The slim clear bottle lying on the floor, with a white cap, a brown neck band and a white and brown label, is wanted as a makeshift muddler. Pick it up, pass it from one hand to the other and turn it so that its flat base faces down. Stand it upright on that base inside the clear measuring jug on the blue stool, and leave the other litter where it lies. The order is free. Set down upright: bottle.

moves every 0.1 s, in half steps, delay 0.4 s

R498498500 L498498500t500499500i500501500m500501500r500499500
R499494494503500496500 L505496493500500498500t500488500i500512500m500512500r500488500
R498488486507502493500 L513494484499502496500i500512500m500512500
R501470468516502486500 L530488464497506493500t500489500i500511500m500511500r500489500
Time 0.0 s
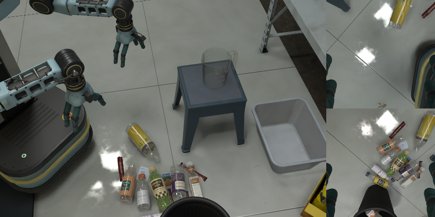C551 R424733434500600500559500581112t519434631i519566631m481566631r481434631e357678397 L452755528500600500441500420112t519566631i519434631m481434631r481566631e378698544

R504450450525504482500 L548480441496510489500t500489500i500511500m500511500r500489500
R506430434532506475500 L563472423494516485500t500489500i500511500m500511500r500489500
R509416427539506472500 L570464412497520483500t500489500i500511500m500511500r500489500
R510408425541506468500 L571458406497524481500t500489500i500511500m500511500r500489500
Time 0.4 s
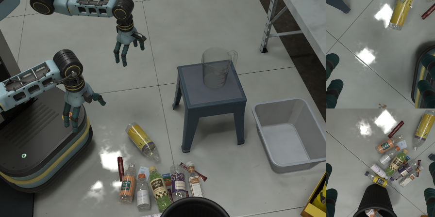C551 R424732433502600502560497580112t519434631i519566631m481566631r481434631e356678396 L454755526501600500440500420095t519555631i519444631m481444631r481556631e378698543

R507402426541506468500 L570456402499528482500t500489500i500511500m500511500r500489500
R507398428541506468500 L570452402503532480500t500494500i500511500m500511500r500489500
R507396430541508468500 L570452402505534483500t500495500i500505500m500505500r500496500
R508392434543508468500 L570450404507536483500t500497500i500505500m500505500r500495500
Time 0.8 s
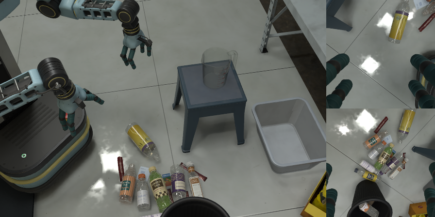C551 R426722424515597519560476576112t519434631i519566631m481566631r481434631e348678388 L463751515508600497434503425069t519542631i519456631m481456631r481544631e385700540

R508390438543508468500 L570450404509538483500t500491498i500511498m500511498r500488498
R507386442544506466500 L572448404509538483500t500499499i500502499m500502499r500498499
R506382446542506466500 L573448406510540485500t500501500r500501500
R504380448542506466500 L575448408510538487500r500503501
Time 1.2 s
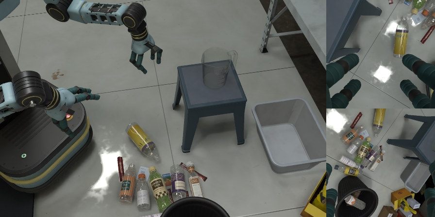C551 R428706413531587539556450566112t519434631i519566631m481566631r481434631e338676380 L475744499516599497423511437050t519533632i519466632m481466632r481534632e395700534

R503376452544506466500 L577450409510538489500r500501500
R503374454543506468500 L577450411510538489500
R503376458543506468500 L576452413510536489500i500500501m500500501
R503388466537506473500 L568458426509532491500
